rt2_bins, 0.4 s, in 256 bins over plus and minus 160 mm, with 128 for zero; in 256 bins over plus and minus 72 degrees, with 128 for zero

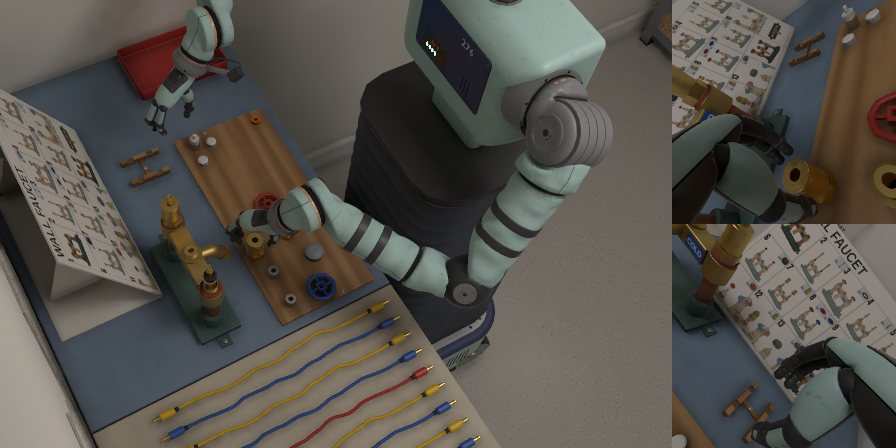R 475 -252 145, 1 1 -100, 98 19 1, 45, tips 12 10 104, 21 68 105, 5 68 105. L 433 -3 56, 0 0 -100, -77 64 0, 44, tips 13 -11 105, 20 -67 105, 5 -67 105. Base. Camera 813 695 1458, -32 -40 -86, -86 50 9

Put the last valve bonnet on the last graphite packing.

0 128 128 128 128 128 128 113 128 128 128 128 128 128 128 128 128 128 128 117 128 128 128 116 128 128 128 128 128 128 128 128 128 128 128 128
